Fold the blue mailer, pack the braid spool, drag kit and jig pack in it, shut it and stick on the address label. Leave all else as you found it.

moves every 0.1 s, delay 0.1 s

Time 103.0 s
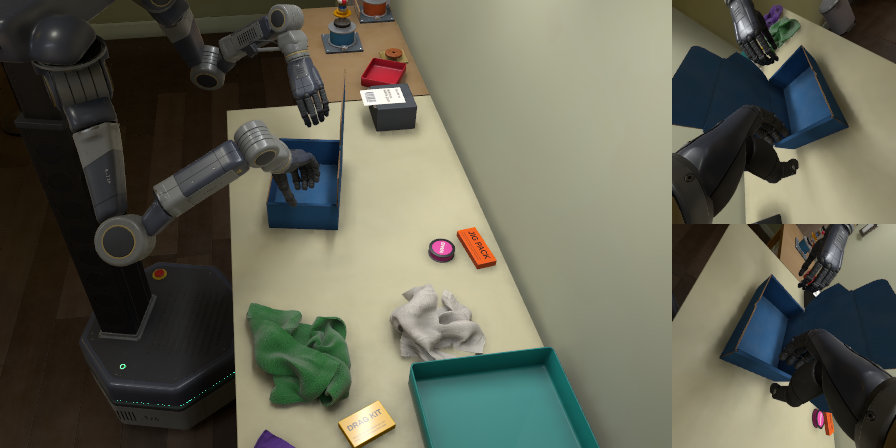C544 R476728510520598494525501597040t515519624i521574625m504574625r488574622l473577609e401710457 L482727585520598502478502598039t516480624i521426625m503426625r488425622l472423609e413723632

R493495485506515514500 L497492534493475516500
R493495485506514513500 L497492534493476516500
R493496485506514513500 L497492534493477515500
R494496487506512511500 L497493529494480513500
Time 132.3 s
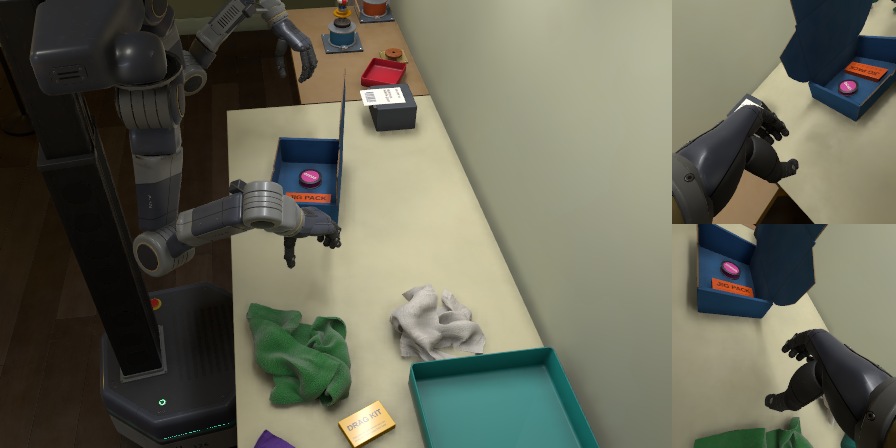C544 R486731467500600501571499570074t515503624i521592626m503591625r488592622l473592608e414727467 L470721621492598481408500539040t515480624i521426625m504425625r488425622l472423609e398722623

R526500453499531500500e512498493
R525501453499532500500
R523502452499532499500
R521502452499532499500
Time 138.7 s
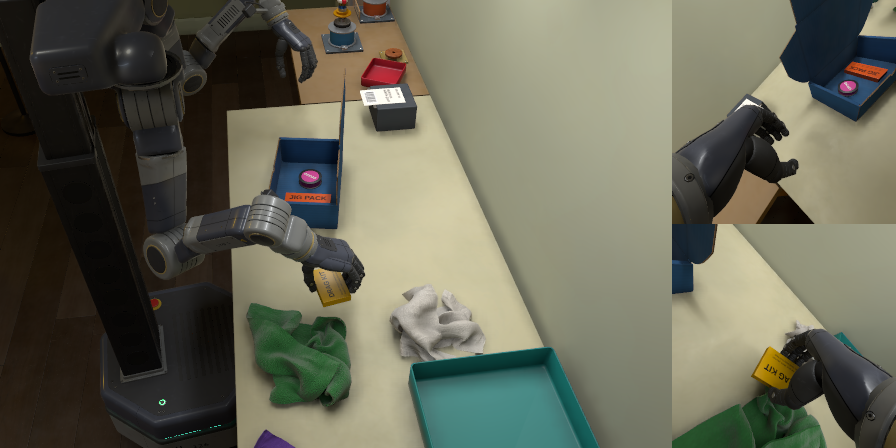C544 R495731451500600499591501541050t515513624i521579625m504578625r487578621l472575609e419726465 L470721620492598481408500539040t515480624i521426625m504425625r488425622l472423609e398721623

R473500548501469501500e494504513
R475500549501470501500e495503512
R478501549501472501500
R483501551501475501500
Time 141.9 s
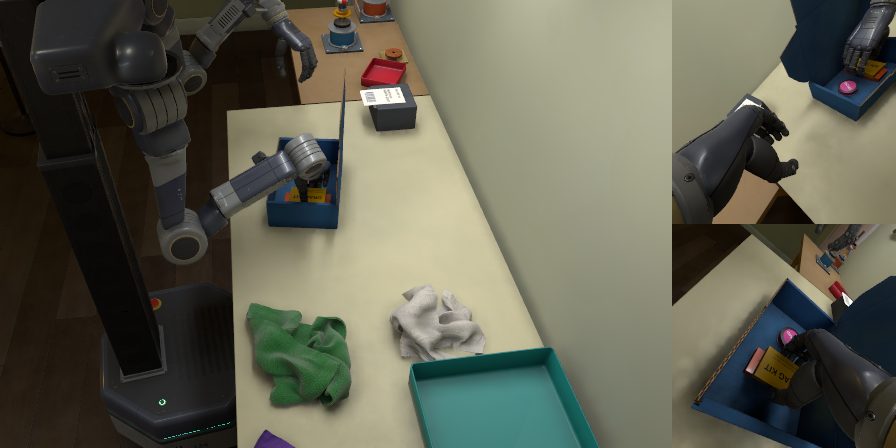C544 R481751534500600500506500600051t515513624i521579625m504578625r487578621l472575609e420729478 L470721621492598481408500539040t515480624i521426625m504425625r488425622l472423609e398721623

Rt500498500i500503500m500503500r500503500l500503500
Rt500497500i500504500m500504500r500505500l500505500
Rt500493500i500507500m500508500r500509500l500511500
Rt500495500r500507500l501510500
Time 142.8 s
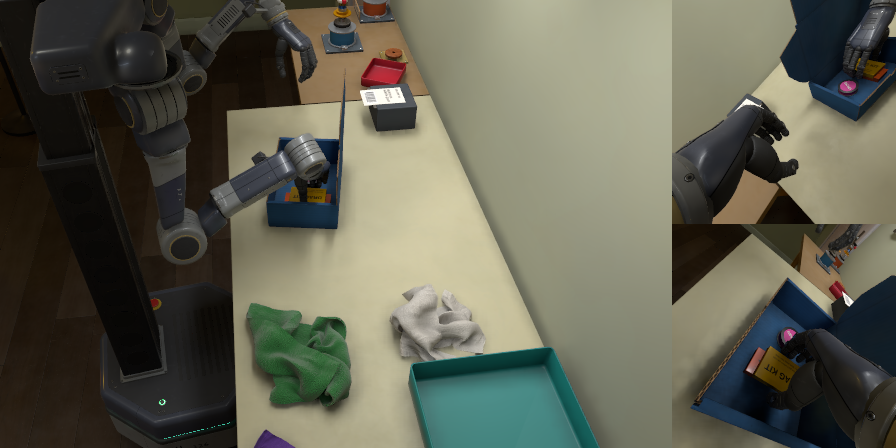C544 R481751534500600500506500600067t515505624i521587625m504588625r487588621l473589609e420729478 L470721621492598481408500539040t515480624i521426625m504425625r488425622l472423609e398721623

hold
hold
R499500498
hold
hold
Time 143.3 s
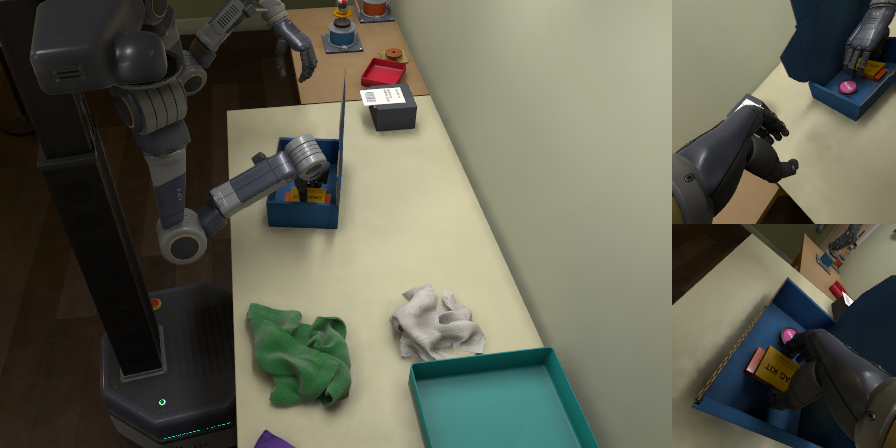C544 R481751534500600500506500600068t515505624i521587625m504588625r487588621l473588609e420729478 L470721621492598481408500539040t515480624i521426625m504425625r488425622l472423609e398721623

hold
R499484500
R499468499e527494477
R499457497500501500500e534490474
R497453492500503500500e532489479
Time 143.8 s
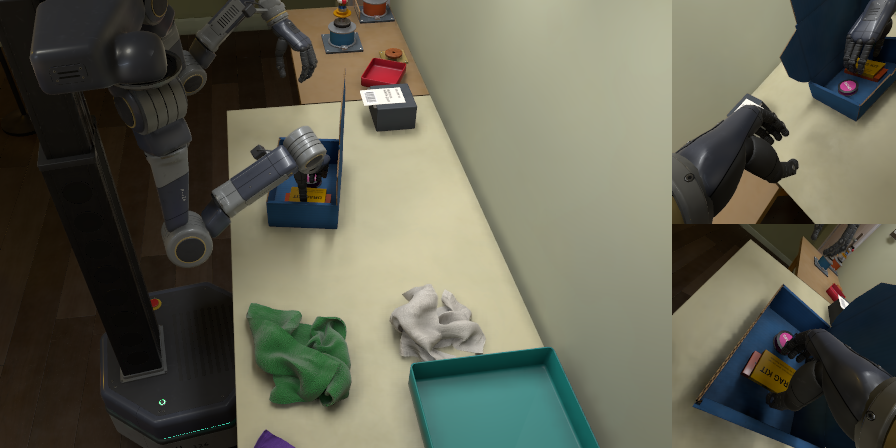C544 R481744534500600500506500600068t515505624i521587625m504588625r487588621l473588609e425728473 L470721621492598481408500539040t515480624i521426625m504425625r488425622l472423609e398721623

R494463477500507500500e508496490
R492477461500512501500e483504501
R492488457501513501500e473507508
R492495463500511500500
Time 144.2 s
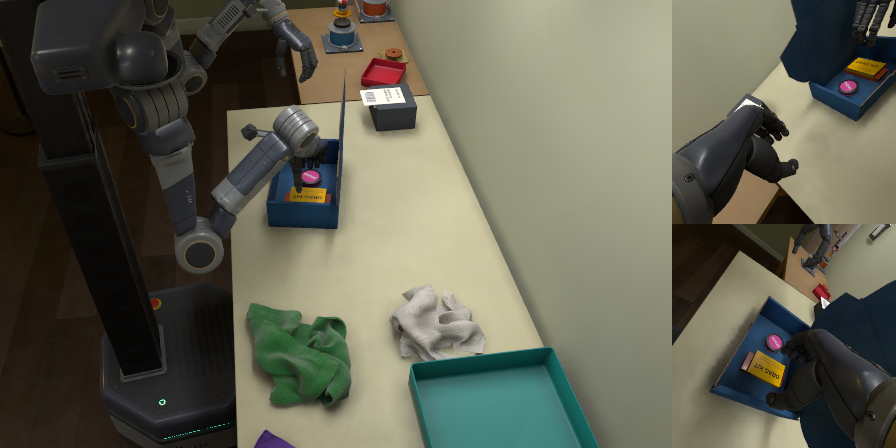C544 R479729525500600500516500599068t515505624i521587625m504588625r487588621l473588609e429726469 L471721621492598481408500539040t515480624i521426625m504425625r488425622l472423609e398721623

R486499479499507500500
R482500494
R487500500
hold
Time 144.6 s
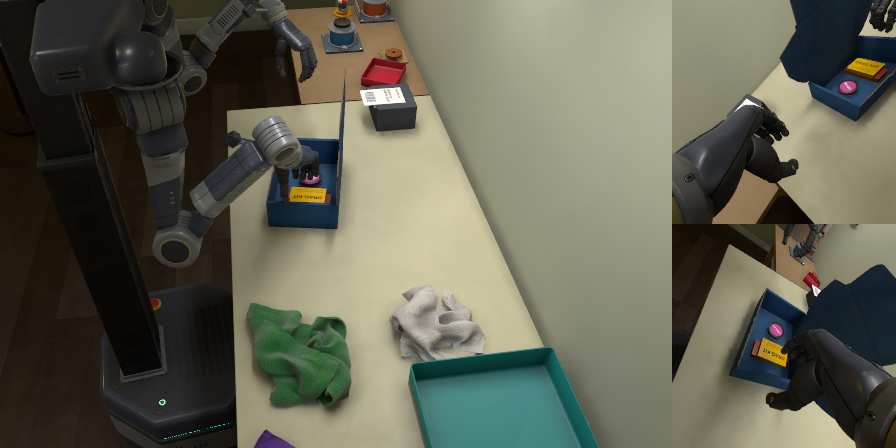C544 R474727515500600500527500596068t515505624i521587625m504588625r487588621l473588609e418729477 L470721620492598481408500539040t515480624i521426625m504425625r488425622l472423609e398721623

hold
hold
hold
B500501499
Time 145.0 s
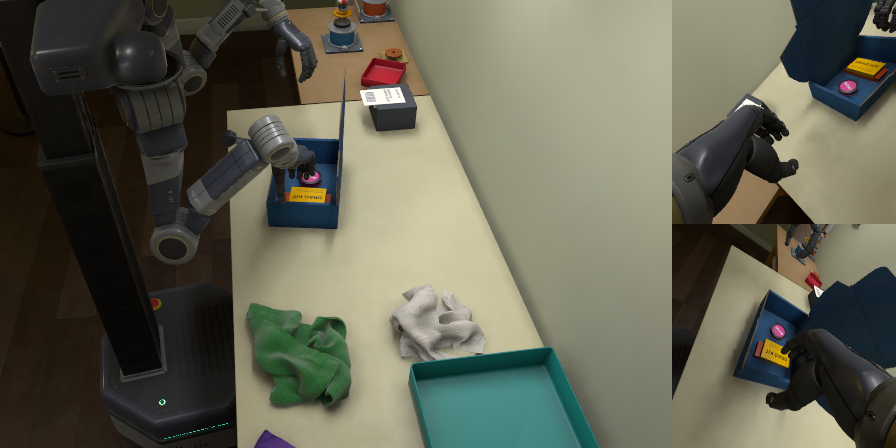C544 R473727515500600499527500596068t515505624i521587625m504588625r487588621l473588609e417729478 L470721621492598481408500539040t515480624i521426625m504425625r488425622l472423609e398721623

B497504490
B492511474
B487519457
R496499501 B483525445
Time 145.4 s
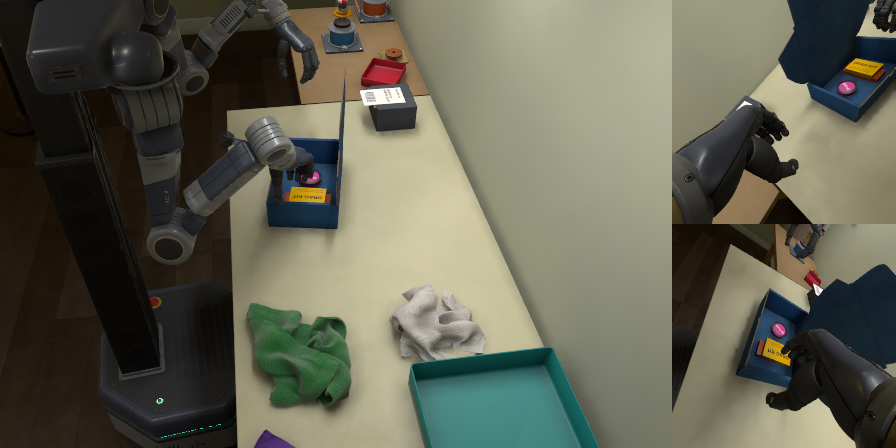C544 R471727513500600500530501595068t515505624i521587625m504588625r487588621l473588609e413729479 L472721619491598481410500543040t515480624i521426625m504425625r488425622l472423609e399722624

B481528437
B481528436
B483526441
B486521451
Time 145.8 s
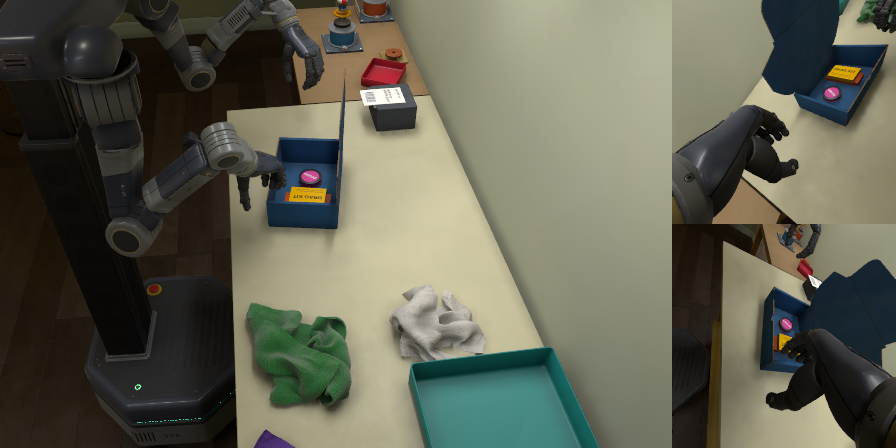C544 R454727508500600500547500588068t515505624i521587625m504588625r487588621l473588609e392730484 L475721611488598483419500558040t515480624i521426625m504425625r488425622l472423609e405722630

B490514466
B496506484
hold
hold
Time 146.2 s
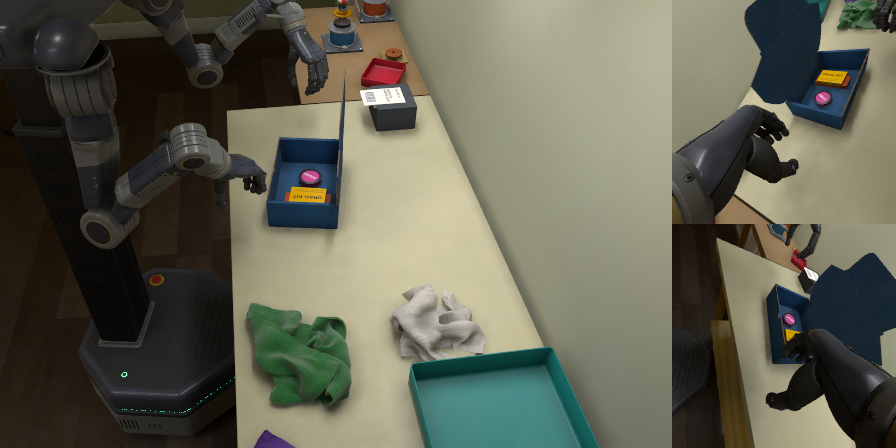C544 R445727506500600499556501583068t515505624i521587625m504588625r487588621l473588609e381730489 L477721607486598484426500567040t515480624i521426625m504425625r488425622l472423609e409721632

hold
hold
hold
hold
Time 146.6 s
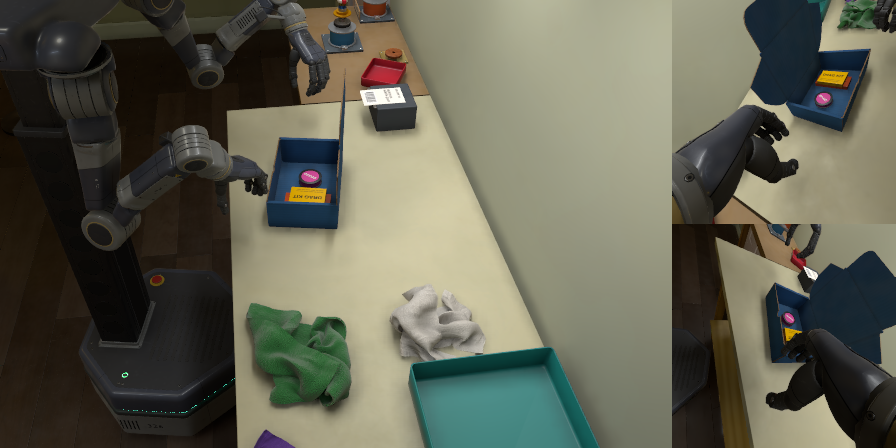C544 R446727505500600500556500583068t515505624i521587625m504588625r487588621l473588609e381730488 L477721606486598484425500567040t515480624i521426625m504425625r488425622l472423609e409721632

hold
hold
R508498494504512501500t500499500i500502500m500501500r500502500l499503499 L508489497494493503500t500499500i500501500r500502500l500502500
R517496489508524502500 L518478494488486506500t500493499i500504499m500502499
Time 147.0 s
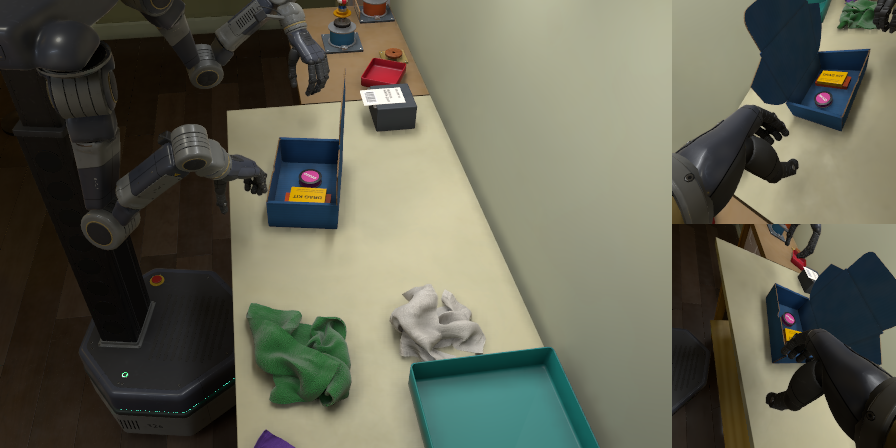C544 R446727505500600500556501583068t515505624i521587625m504588625r487588621l473588609e381730488 L477721606486598484425500567040t515480624i521426625m504425625r488425622l472423609e409721632

R521495487510528502500 L525471492484482507500t500497500i500502500m500501500
R521495487510529502500 L527469491482479508500t500492499i500504500m500502500
R521495487509529503500 L527467490481478508500t499500500i500500501m500500501
R520496487509529503500 L527468489481478508500t499500500i500502500m500503500r500503500l500503500
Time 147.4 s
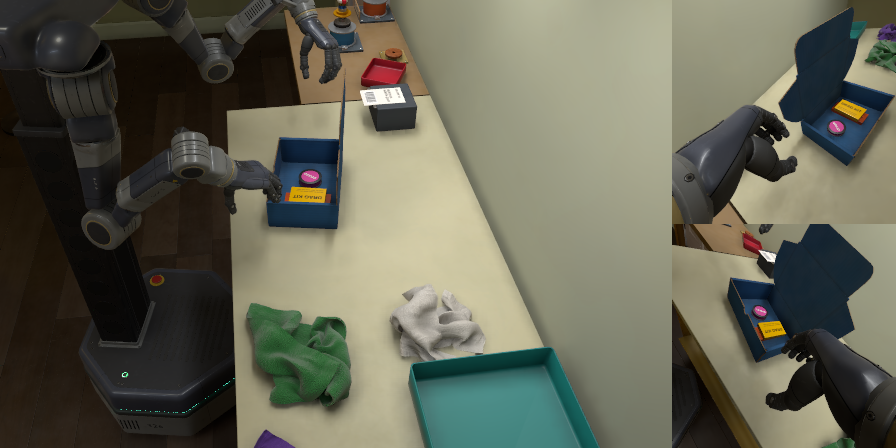C544 R454725501499599514583494555070t515505624i521589625m504589625r487590621l473589609e382730489 L487710602483590459411504545033t516476624i521429625m504427625r488427622l473425609e417718634

R520496487510528502500 L527471483482479508500t500500501m500501500
R520495487510528502500 L525476475484482507500t501493499i500505499m500502499
R520495487509528502500 L518489464490488505500t500500501i500501500m500501500
R521496487510529501500 L511501454495495502500t500494499i500505500m500503500r500503500l500503500
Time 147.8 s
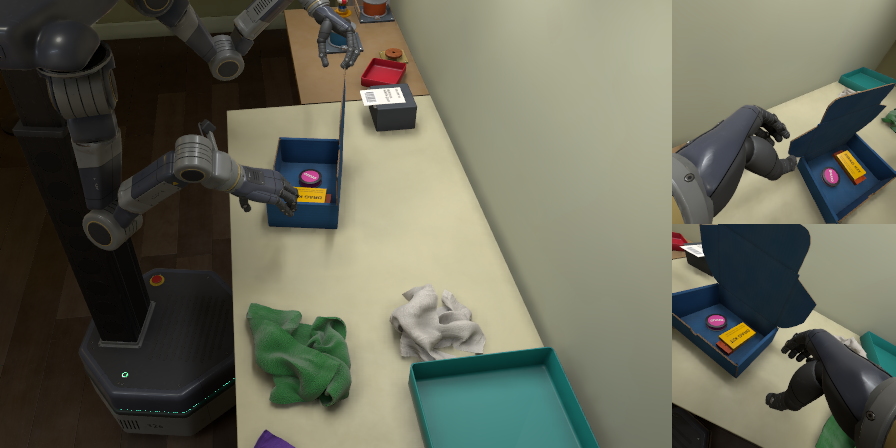C544 R464723496503596528599493514070t515505624i521589625m504589625r487590621l473589609e383729488 L500697594490574433401501515028t515473624i521431625m504429625r488430622l473428609e424715632

R522496488511529500500 L505512451t499501501i500501501m500504501e500507485
R523496488512528499500 L502518454i501500500m499500500e495508486
R525497489512527497500 L499521463t501492498i500504498m500502499
R528498490513527494500 L497521474t500501500i500500499m500502500
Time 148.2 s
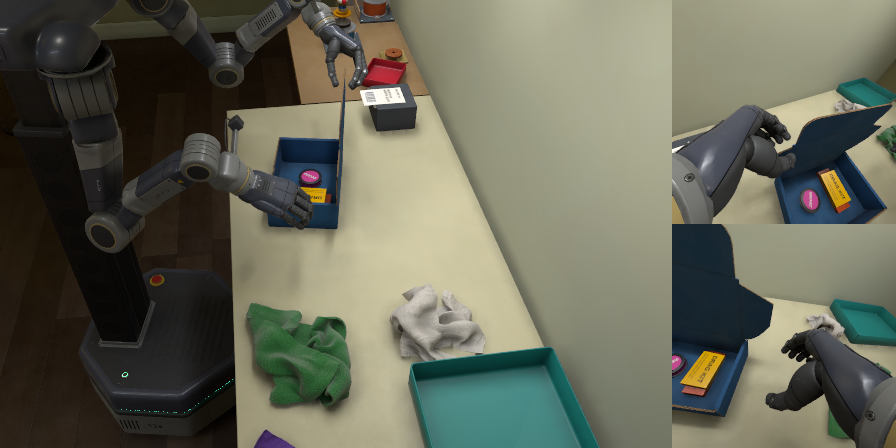C544 R475722491516591539595496470070t515505624i521589625m504589625r487590621l473589609e384729486 L503701574491570430401499511024t515472624i521434626m504432625r488433621l473431609e425718625

R530499492514526492500 L497514487i500499500
R532499493514524490500
R533499493514524488500 L499500500i500499501
R533500494514524487500
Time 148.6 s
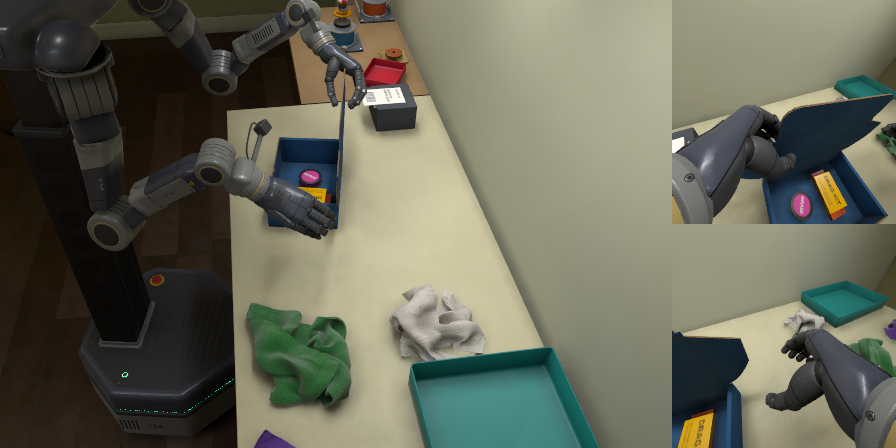C544 R489721487542579546577496436070t515505624i521589625m504589625r487590621l473589609e385729488 L503707567492570429401499511023t515472624i521434625m504433625r488433621l473431609e422720622

R531501495513523487500e503500496
R528501496511520489500e507499492
R516500497507512493500e506499495
hold
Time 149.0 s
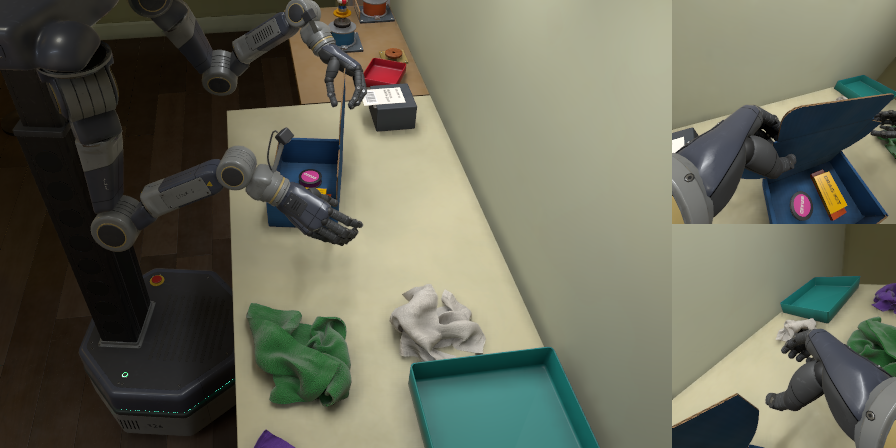C544 R504721485569561540551500414070t515505624i521589625m504589625r487590621l473589609e386729487 L503707566492570429401499511023t515472624i521434625m504434625r488433621l473431609e422720622

R499499499
hold
Lt500496500i500505500m500504500r500504500l500504500
L499499499m500505500r500505500l500505500
